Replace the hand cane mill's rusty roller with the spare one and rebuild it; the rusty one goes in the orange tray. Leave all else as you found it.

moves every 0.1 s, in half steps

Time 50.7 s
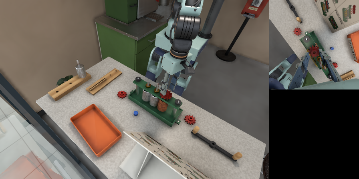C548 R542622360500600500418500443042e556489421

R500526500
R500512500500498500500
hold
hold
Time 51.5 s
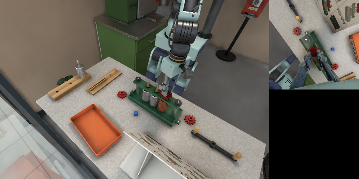C548 R542625360500600500418500442023e556490419

hold
hold
hold
hold
R500472500
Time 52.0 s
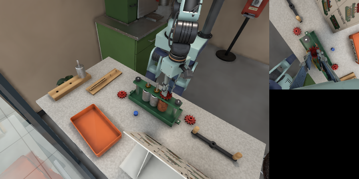C548 R542625360500600500418500442023e556490418

R501446499
R511442482
R521456457
R532482428
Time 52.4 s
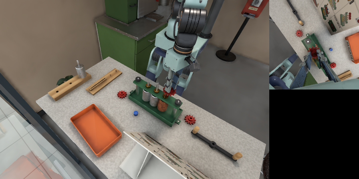C548 R544614356500600500419500442023e558488422

R543508413
R546528408
R544542409497502500500
R540554416
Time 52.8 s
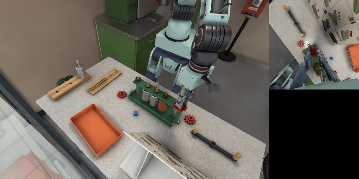C548 R554620336500600501418500443023e560497406

R537564424
R533574430
R529582436
R524592449
